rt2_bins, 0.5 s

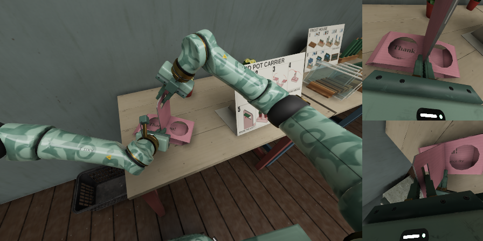R 569 -23 1001, 24 51 -82, -35 -75 -57, 15. L 528 -8 863, 78 -38 -50, -43 -90 0, 3. Base. Head -11 47. Camera 179 -16 1290, 67 -14 -73, -20 -98 0

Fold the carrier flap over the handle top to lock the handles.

0 129 131 131 176 105 125 228 128 128 128 128 128 128 255 128 128 128 128 128
